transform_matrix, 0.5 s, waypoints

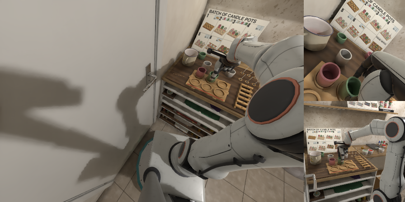R 596 -138 76, -1 0 -100, 93 -38 -1, 33, tips 21 30 177, 21 104 178, 9 64 89, -14 61 80, -31 60 72. Camera 7 170 578, 50 11 -86, 21 -98 0
matrix: 0.379 0.925 -0.008 0.596 0.925 -0.379 0.000 -0.138 -0.003 -0.008 -1.000 0.076; gripper: 0.033; thumb: 0.021 0.030 0.177; index: 0.021 0.104 0.178; middle: 0.009 0.064 0.089; ring: -0.014 0.061 0.080; little: -0.031 0.060 0.072

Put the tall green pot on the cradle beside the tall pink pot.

matrix: 0.379 0.925 -0.008 0.596 0.925 -0.379 -0.001 -0.138 -0.003 -0.007 -1.000 0.072; gripper: 0.017; thumb: 0.022 0.039 0.176; index: 0.022 0.096 0.177; middle: 0.009 0.063 0.092; ring: -0.014 0.060 0.082; little: -0.030 0.058 0.075
